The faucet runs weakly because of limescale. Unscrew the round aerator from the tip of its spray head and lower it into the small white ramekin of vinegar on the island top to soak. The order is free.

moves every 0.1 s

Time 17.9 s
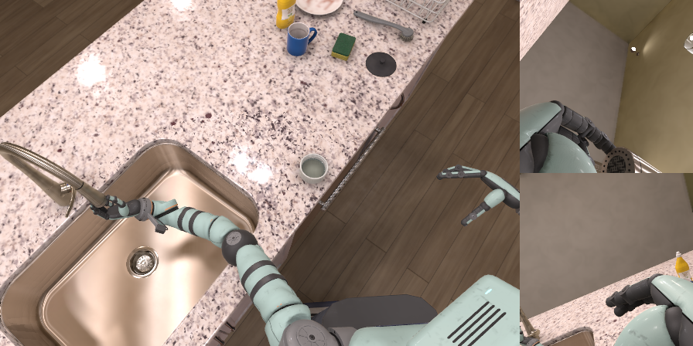C567 R596689319411538474469492595081t513490603i518589604m503590605e703717297 L400743337475404512595478524018t513482604i517441606m505464560e488748307

L501499498504516498500m500500497
L501498497507525497500t503471490
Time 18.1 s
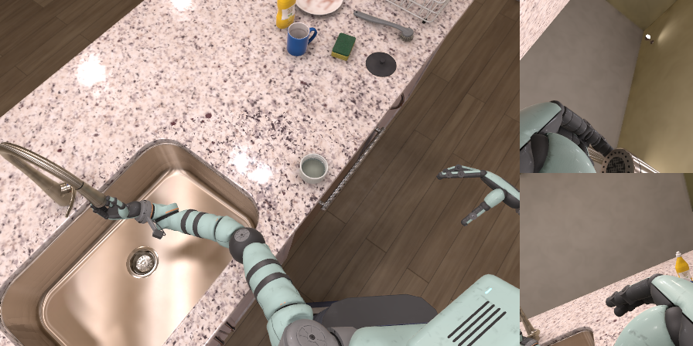C567 R596689319411538474469492595081t513490603i518589604m503590605e703717297 L400743336475404512597476509018t512483604i512441605m505463558e492749309

L501499499509532496500m500500497
L501499499509535496500e517523492
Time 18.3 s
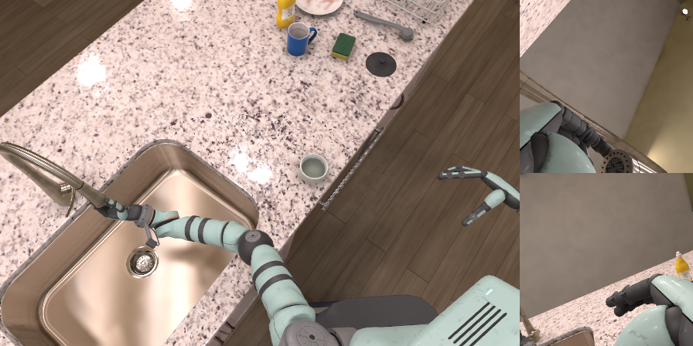C567 R596689319411538474469492595081t513490603i518589604m503590605e703717297 L400743336475404511595473483018t512482604i512441605m505463556e498754308

L501499499510536496500
L501499499510536495500m500500498
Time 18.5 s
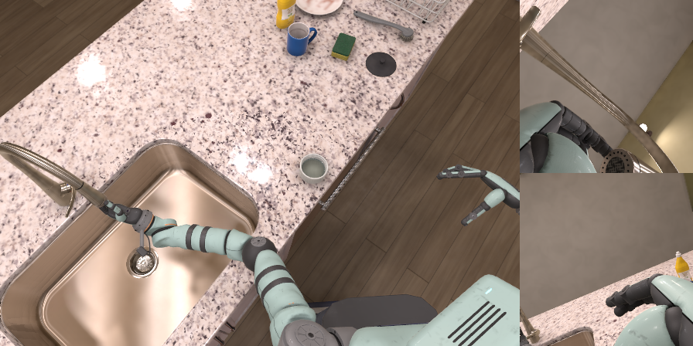C567 R596689319411538474469493595081t513490603i518589604m503590605e703717297 L400743336475404511585473455018t513482604i512441605m505463555e500759305

L501498498509536496500
L500499498509536496500
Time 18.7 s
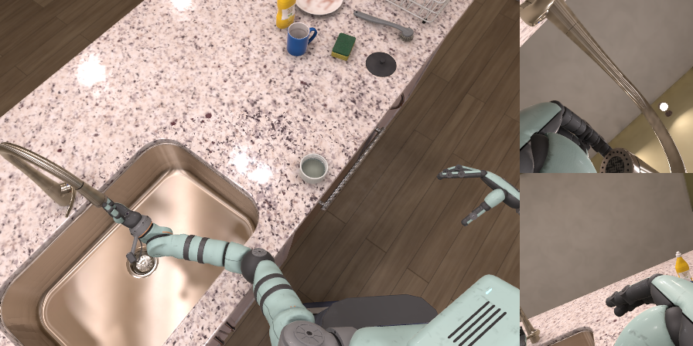C567 R596689319411538474469492595081t513490603i518589604m503590605e703717297 L400743336475404511569474432018t513482604i512440605m505463554e499766299

L500499498509536496500
L500499498509536496500m500499499
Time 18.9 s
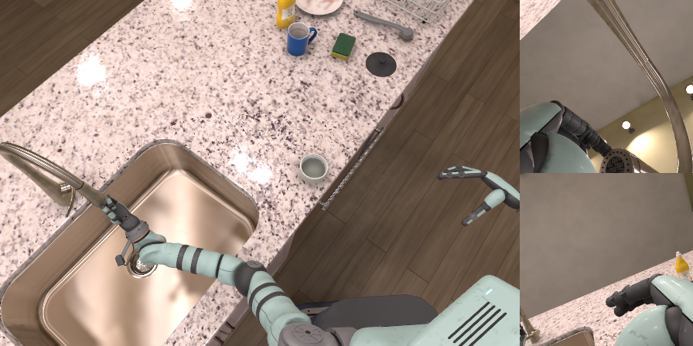C567 R596689319411538474469492595081t513490603i518589604m503590605e703717297 L400743336475404511547478414018t513482604i512440605m505463554e495771292

L500499499509536496500
L500499499510537496500
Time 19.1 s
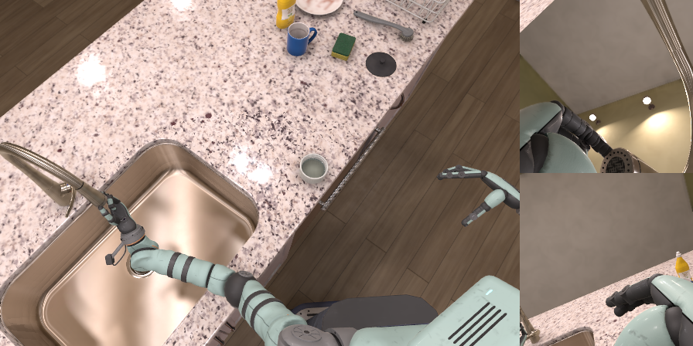C567 R596689319411538474469492595081t513490603i518589604m503590605e703717297 L400743336474404511521484404018t513482604i512441605m505463553e488772285

L500499498509535497500
L500500498507528497500e469483490
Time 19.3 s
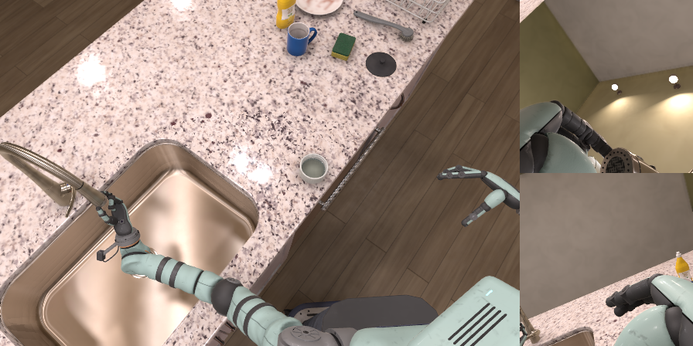C567 R596689319411538474469492595081t513490603i518589604m503590605e703717297 L400744336475404511495490401018t513482604i512440605m505462553e480770281

L500500498505520498500
L501500498503511499500
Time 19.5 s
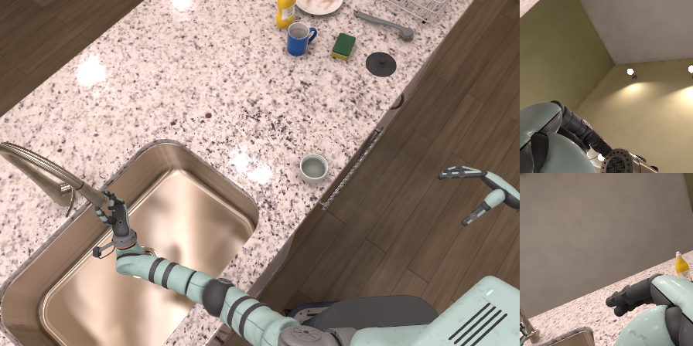C567 R596689319411538474469492595081t513490603i518589604m503590605e703717297 L400744336475404511483493402018t513482604i512440605m505462553e475766280

Le496496502
hold
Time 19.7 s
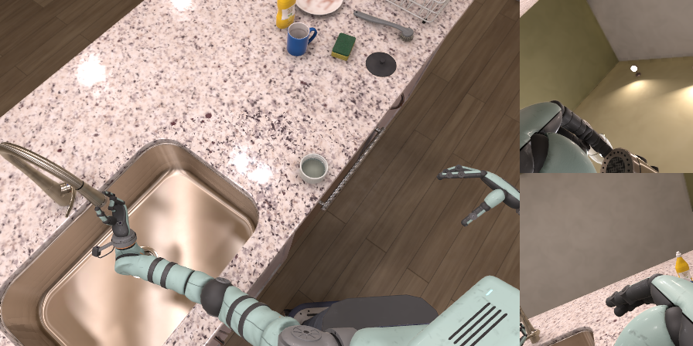C567 R596689319411538474469492595081t513490603i518589604m503590605e703717297 L400744336474404511481494402018t513482604i512440605m505462553e474765280

hold
L500499499500499501500t501478493i504523492
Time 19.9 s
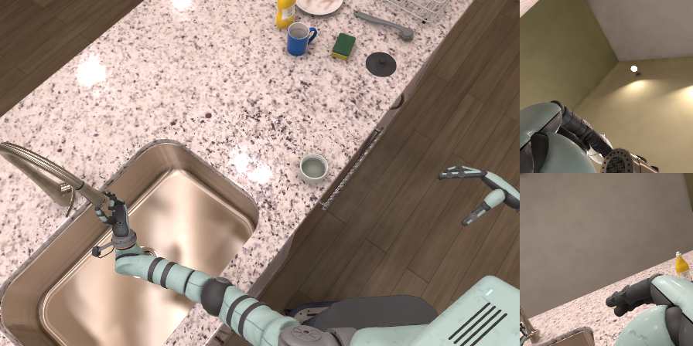C567 R596689319411538474469492595081t513490603i518589604m503590605e703717297 L400744336475404511481493402018t513482604i512440605m505462553e474765280

L500498499t500492499i501508499
L500498499500498500500t500501500i500499500
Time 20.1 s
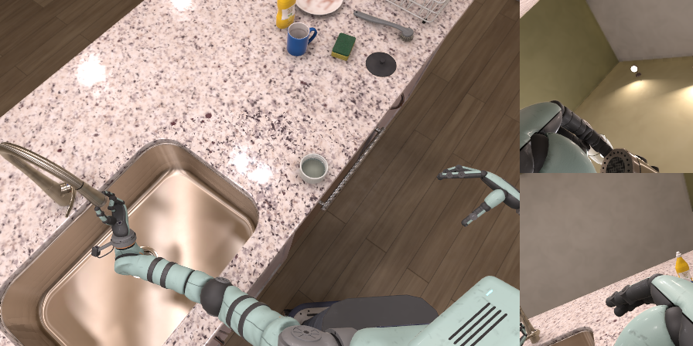C567 R596689319411538474469492595081t513490603i518589604m503590605e703717297 L400744336475404511482493402020t513483605i512440606m505462553e474765280

L500498499499496500500t500501500i500499500
L500498499497488502500t500501500i500498500
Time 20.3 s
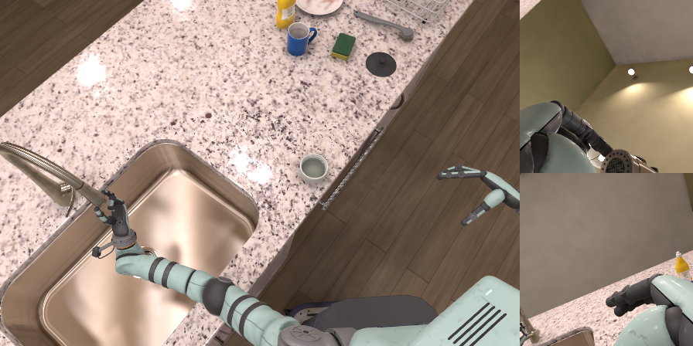C567 R596689319411538474469492595081t513490603i518589604m503590605e703717297 L400744336475404512487491401022t513485605i512438606m505462553e475766281

L500498498495478503500t500502500i500498500
L501498498492465504500t500505500i500495500m500500501
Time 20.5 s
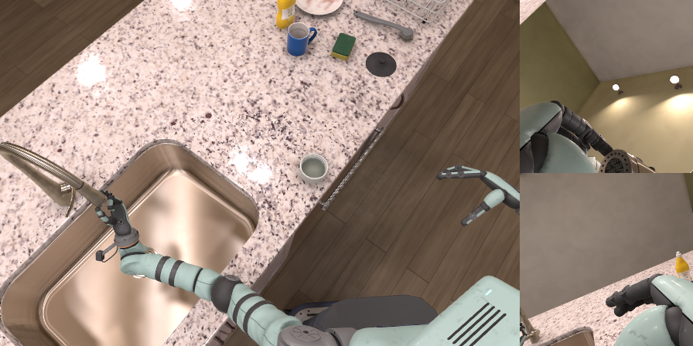C567 R596689319411538474469492595081t513490603i518589604m503590605e703717297 L400744336475404511507486401023t513485605i512437606m505462553e480769282

L501498499489455505500t500507500i501492500m500501505
L501498499488451505500t500505500i501495500m500500505e541493539
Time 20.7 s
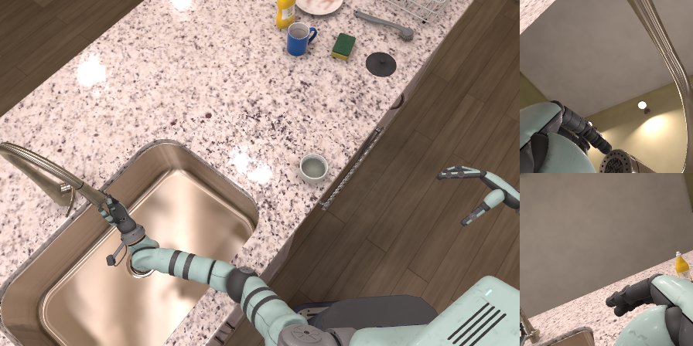C567 R596689319411538474469492595081t513490603i518589604m503590605e703717297 L400743336475404511542479412029t513490605i512432606m505463556e490771288

L501498499487450505500t500502500m500500505
L502498500487450505500m500500505
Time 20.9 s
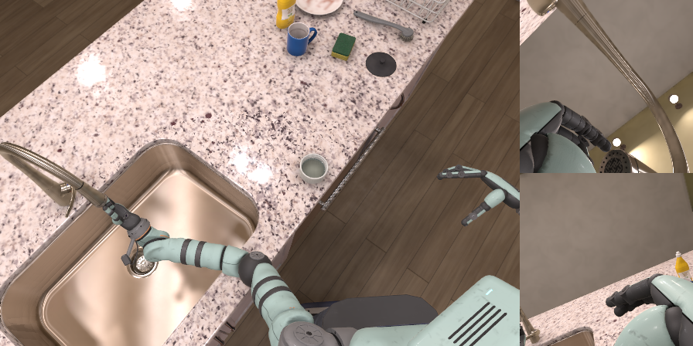C567 R596689319411538474469492595081t513490603i518589604m503590605e702717297 L400743336475404512573474437031t513491605i513431606m505463558e497767297

L501499500488450506500
L500499500488450506500t500499500
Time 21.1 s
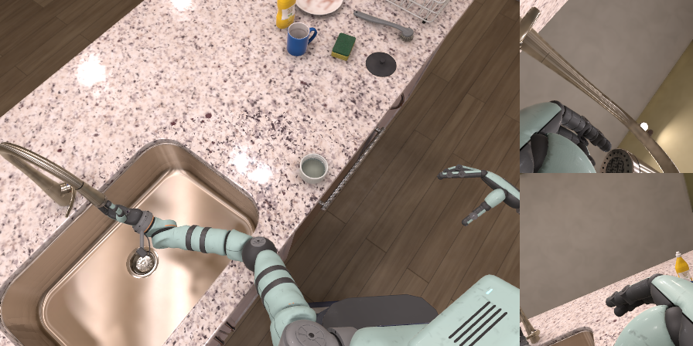C567 R596689319411538474469492595081t513490603i518589604m503590605e703717297 L400744336476404512592473471031t513491605i513431606m505463561e500759305

L500498499488452505500t500497500i500503500m500500502
L500498499491461504500t500495500i500505500
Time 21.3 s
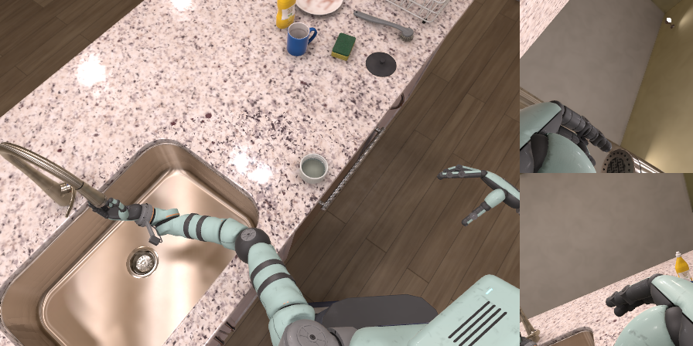C567 R596689319411538474469492595081t513490603i518589604m503590605e703717297 L400744336475404512597476506029t513489605i513433606m505463562e496751309

L500497499494472503500t500495500
L500497499497485501500t500495500i500505500
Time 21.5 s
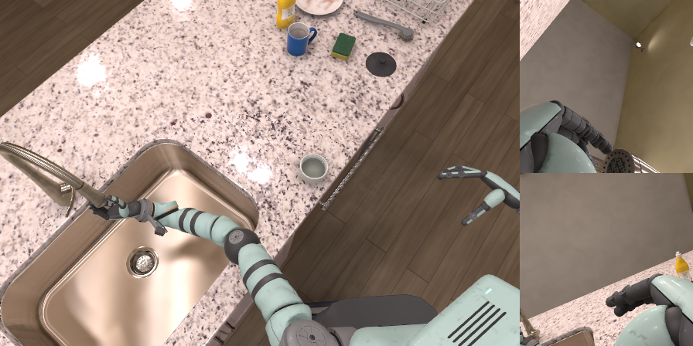C567 R596689319411538474469492595081t513490603i518589604m503590605e703717297 L400744336475404511594478525024t513486605i513436606m505463563e490748308

Lt500496500i500506500
Lt500496500i500506500
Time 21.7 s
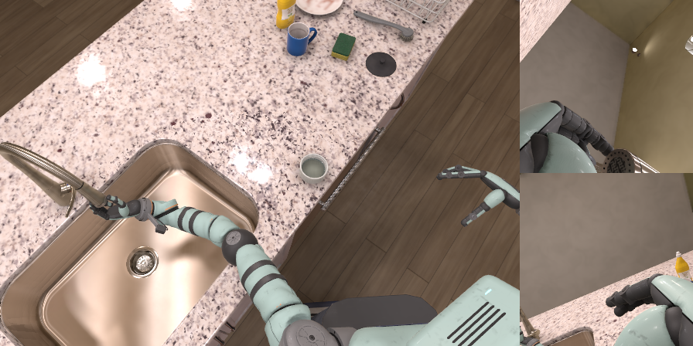C567 R596689319411538474469492595081t513490603i518589604m503590605e703717297 L400744336474404511594478526022t513485605i513439606m505463563e488748307

L501498499500501500500t500501500i500506500
L501498499t500496499i501506499
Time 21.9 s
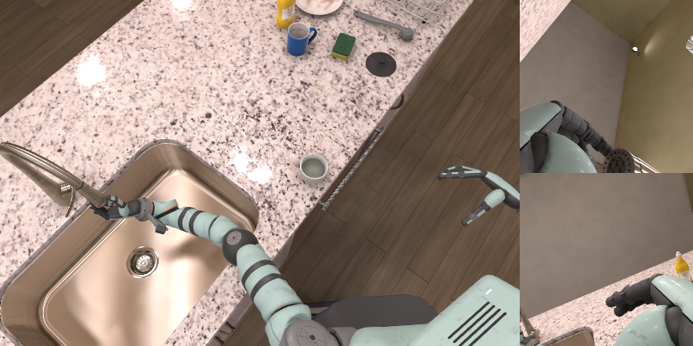C567 R596689319411538474469492595081t513490603i518589604m503590605e703717297 L400744336474404511594478525021t513485605i512439606m505463563e488748307

L501498499501503500500t501488498i502513497m500500498
L501498499503512499500t502480495i503520494m500500497
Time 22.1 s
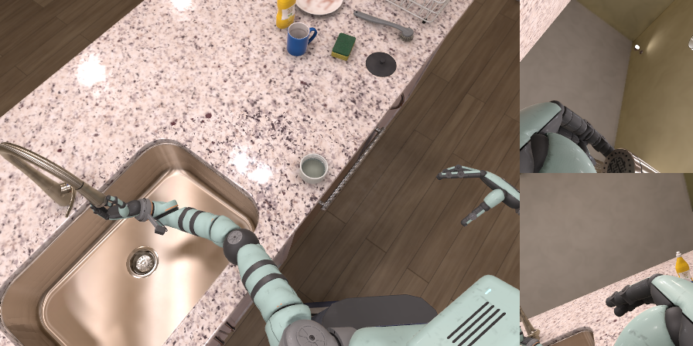C567 R596689319411538474469492595081t513490603i518589604m503590605e703717297 L400744336475404511595477521020t513484605i513441606m505463562e489748308

L501498499506522498500t502479494i503520493e522506507
L502498498509535496500t501477494i502521493m500500497
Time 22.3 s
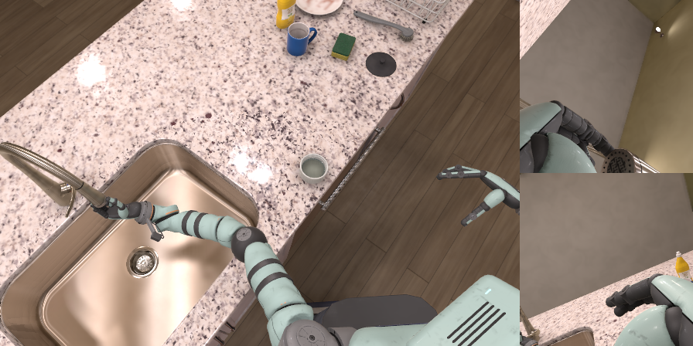C567 R596689319411538474469492595081t513490603i518589604m503590605e703717297 L400744336475404511597475499019t513483604i514441605m505463560e494749309

L501498498512545495500t502478494m500500497
L501498498513548494500t502479495e511537477
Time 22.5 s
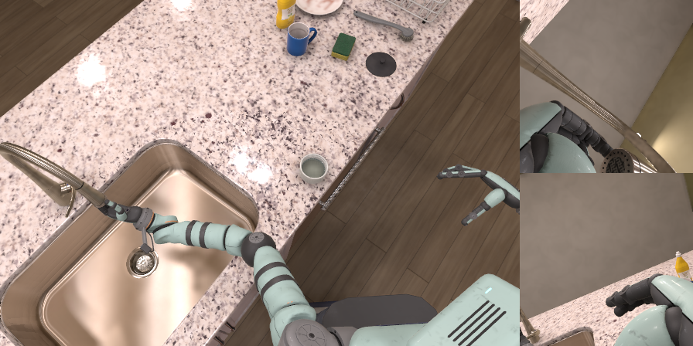C567 R596689319411538474469493595081t513490603i518589604m503590605e703717297 L400743336475404511589473463019t513483604i512441605m506463558e499756307

L501498498513549494500m500500497
L501498498513550494500
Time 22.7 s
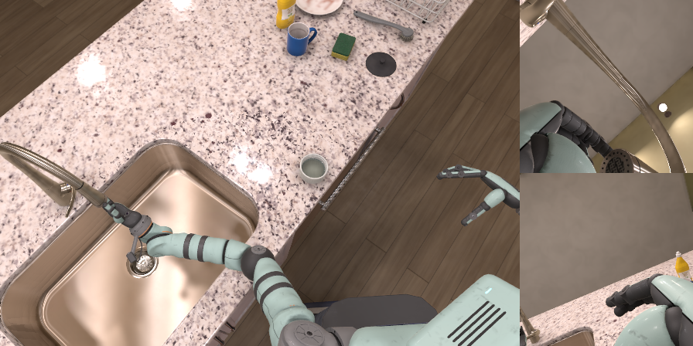C567 R596689319411538474469493595081t513490603i518589604m503590605e703717297 L400743336475404511567475431019t512483604i512441605m506463557e499765300

L501499498513550495500
L501499498513550495500m500500498
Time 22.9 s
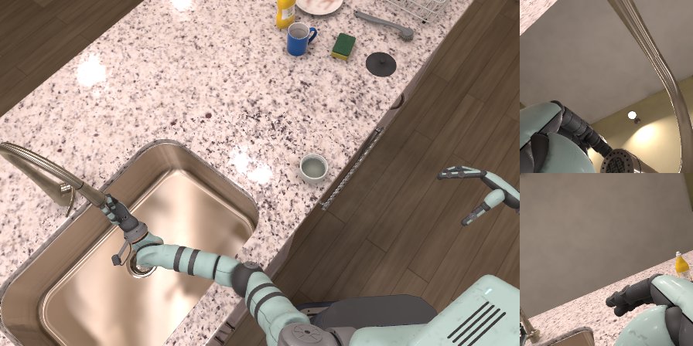C567 R596689319411538474469492595081t513490603i518589604m503590605e703717297 L400743336475404510536481409019t513483604i512441605m506463556e493770291

L500499498512549495500
L500500498509540496500
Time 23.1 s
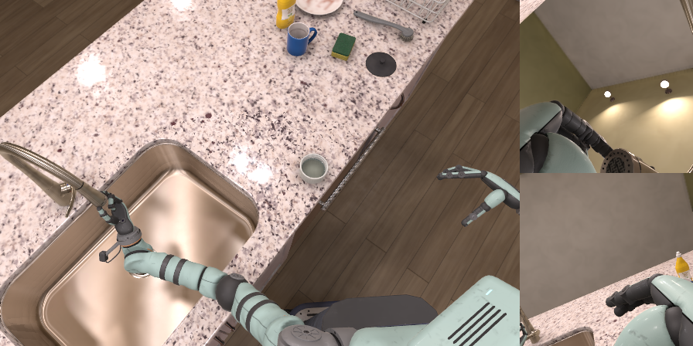C567 R596689319411538474469492595081t513490603i518589604m503590605e703717297 L400744336474404511501489401019t512483604i512441605m506463554e483770283

L500500498506528497500m500499498e467481490
L501500498503515499500
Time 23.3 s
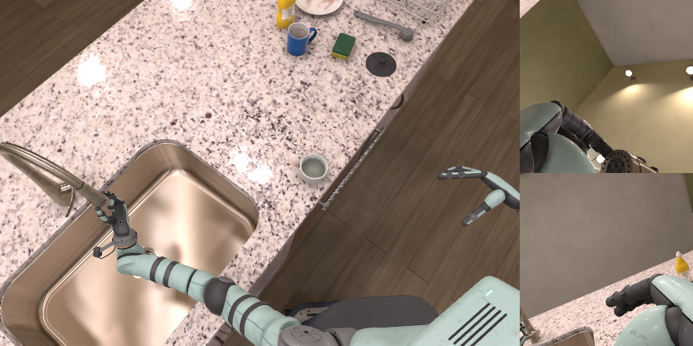C567 R596689319411538474469492595081t513490603i518589604m503590605e703717297 L400744336474404511483493402019t512483604i512441605m506463553e476766281

L500500498501505500500
L500500498
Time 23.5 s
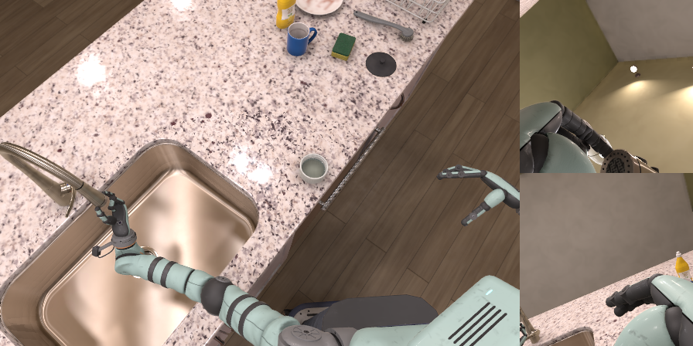C567 R596689319411538474469492595081t513490603i518589604m503590605e703717297 L400744336474404511481493402019t512483604i512441605m506462553e474765281

hold
Lt502484497i503516496
L500499498t500494499i501506499
L500499498500499500500t500501500i500499500
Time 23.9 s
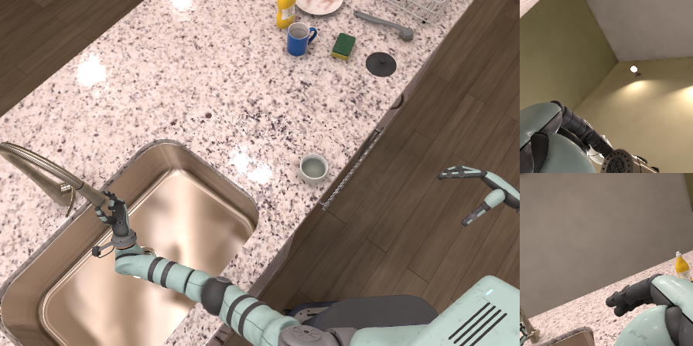C567 R596689319411538474469492595081t513490603i518589604m503590605e703717297 L400744336474404512481493402020t512483605i512440605m506462553e475765281

L500498498500498501500t500501500
L500498498499497501500t500502500i500499500
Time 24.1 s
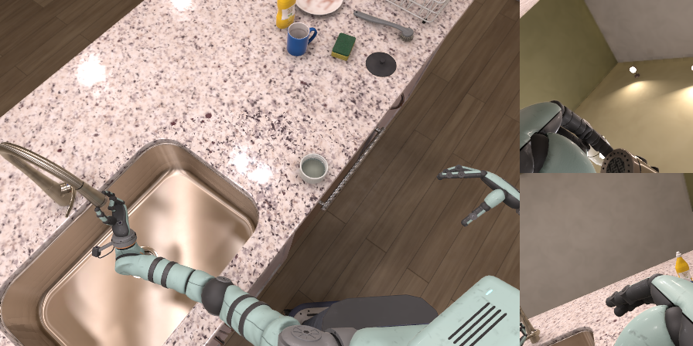C567 R596689319411538474469492595081t513490603i518589604m503590605e703717297 L400744336475404511483493402022t512485605i512438606m506462553e475765281

L500498499497489501500t500502500i500498500
L500498499495478503500t500505500i500494500m500500502
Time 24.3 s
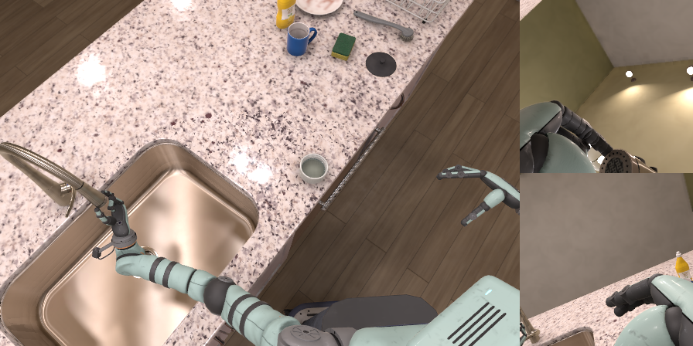C567 R596689319411538474469492595081t513490603i518589604m503590605e703717297 L400744336475404512490491401023t512485605i512438606m506462553e478767281

L501498499491465504500t500506500i500493500m500501505
L502498499489455505500t501504500i501495500m500502506e545505532
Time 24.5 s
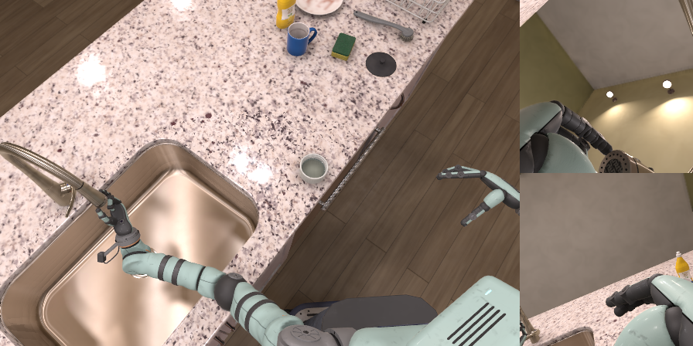C567 R595689319411538474469492595081t513490603i518589604m503590605e703717297 L400744336475404512515484402028t512488605i512434606m506462554e485770285

L502498498488450506500m500501506
L501498499487449506500m500500505
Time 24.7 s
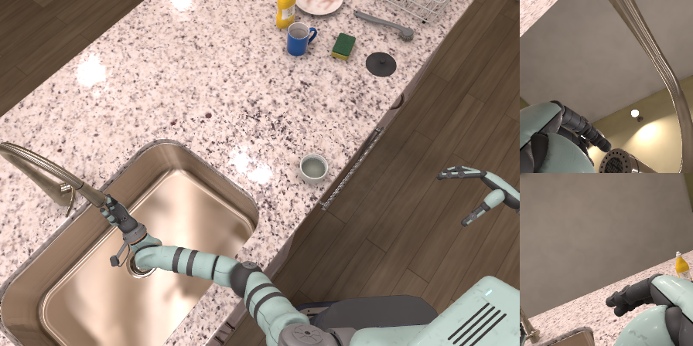C567 R596689319411538474469492595081t513490603i518589604m503590605e703717297 L400743336476404511551477417030t513490605i512432606m506464558e494769293

L501498500487450505500
L501499500488450505500
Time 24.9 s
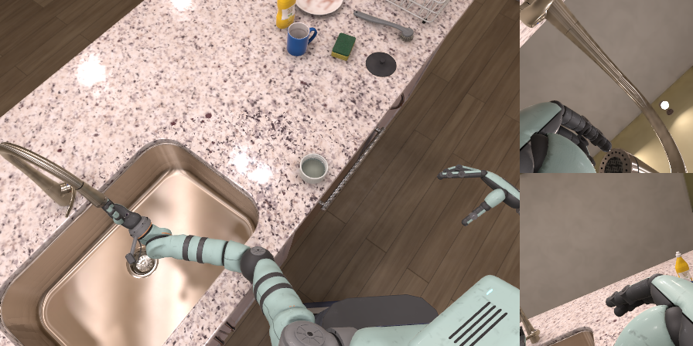C567 R596689319411538474469492595081t513490603i518589604m503590605e703717297 L400743336476404512579473445030t513490605i513431606m506464561e500763302

L500499500488450505500
L500498500489452505500t500497500i500503500m500500501
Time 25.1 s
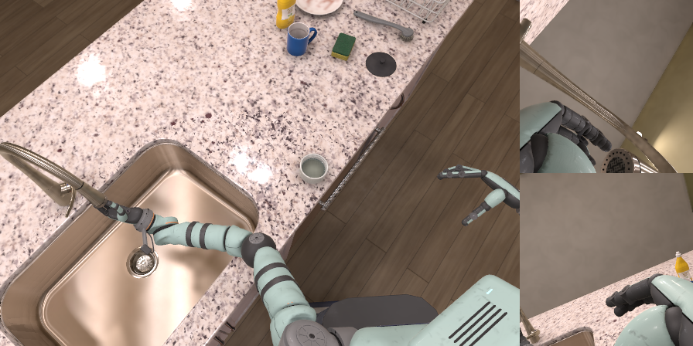C567 R596689319411538474469492595081t513490603i518589604m503590605e703717297 L400744336475404512595473482031t513490605i513431606m506463562e499754308

L500498500491460504500t500495500i500505500
L500497499493471503500
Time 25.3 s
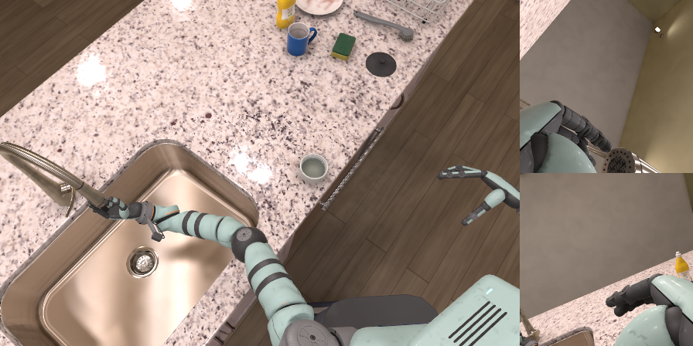C567 R596689319411538474469492595081t513490603i518589604m503590605e703717297 L400744336475404511596476514028t513489605i513434606m506463562e492749309

L500497498496485502500t500495500i500505500
Lt500496500i500506500
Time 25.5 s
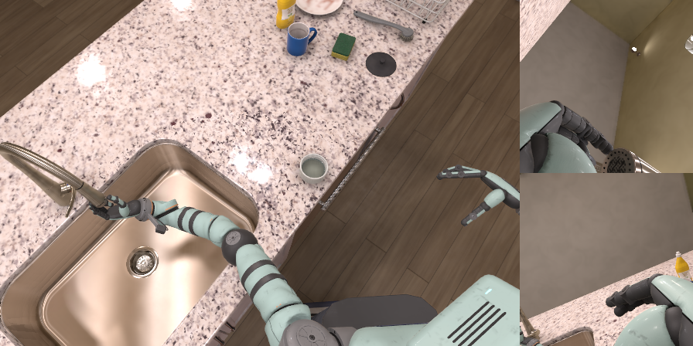C567 R596689319411538474469492595081t513490603i518589604m503590605e703717296 L400744336474404511594478527024t513486605i513436606m506463562e488748307

L501497499500501500500t500496500i500506500
Lt500501500i500506500
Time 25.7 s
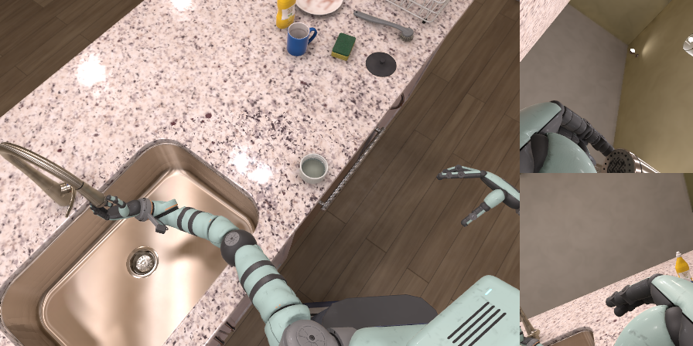C567 R596689319411538474469492595081t513490603i518589604m503590605e703717297 L400744336474404511594478527021t513485605i513439606m506463562e488748307

L501498499t500496499i500505499
L501498499501503500500t501488498i502513497m500500498
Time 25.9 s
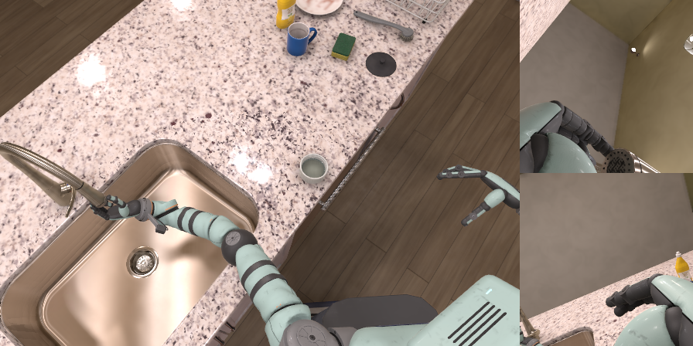C567 R596689319411538474469492595081t513490603i518589604m503590605e703717297 L400744336474404511594478527021t513485605i513440606m506463562e488748307

L501498499503512499500t502480495i503520494m500500497
L502498499506522498500t502479495i503520494e522505509
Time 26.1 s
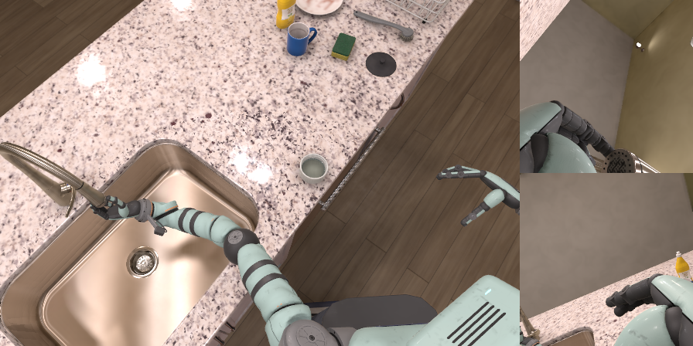C567 R595689319411538474469492595081t513490603i518589604m503590605e703717297 L400744336475404512596477518020t513484604i513441606m506463561e491748308

L502498499510535496500t501478494i502521493m500500497
L501498498512545495500t502479495m500500497
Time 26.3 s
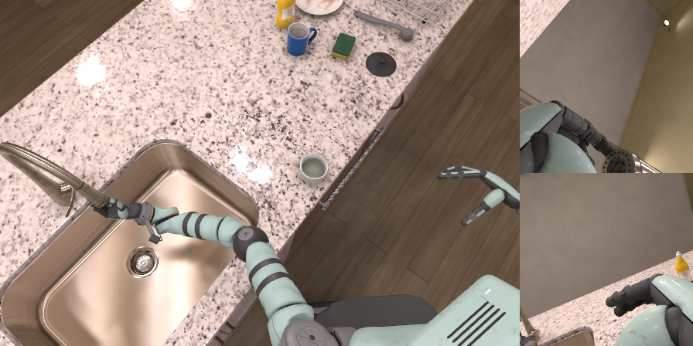C567 R596689319411538474469493595081t513490603i518589604m503590605e703717297 L400744336475404511596474492019t513483604i513441606m506463559e497751309

L501498497513549494500
L501498498513550494500m500500497
